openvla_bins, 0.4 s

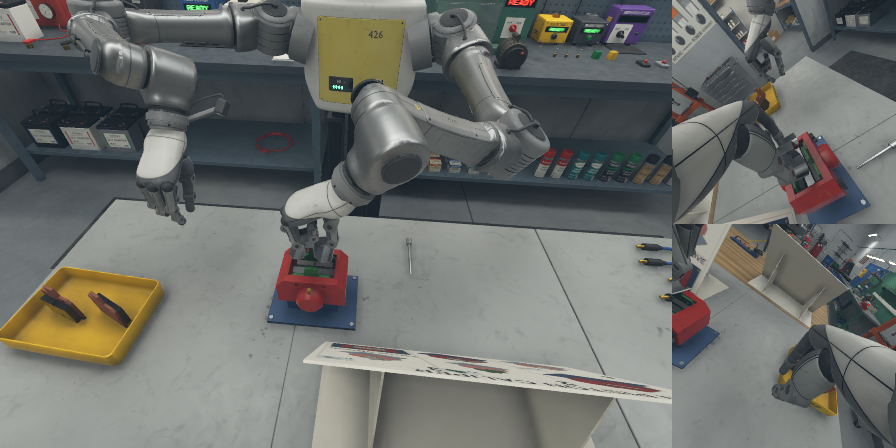R -281 -23 620, -1 72 69, -15 68 -71, 8, tips 16 33 135, 16 68 136, 7 47 80, -11 43 71. L -40 35 568, -1 72 70, 100 7 -6, 2, tips 18 -38 122, 20 -64 124, 7 -48 68, -11 -46 60. Camera 1463, 1 -72 -69

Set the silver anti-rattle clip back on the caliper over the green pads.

128 128 128 128 128 128 20 128 128 128 128 128 128 128 128 128 128 128 128 127 134 132 127 118 123 0 128 128 128 128 128 128 128 128 128 128 128 128
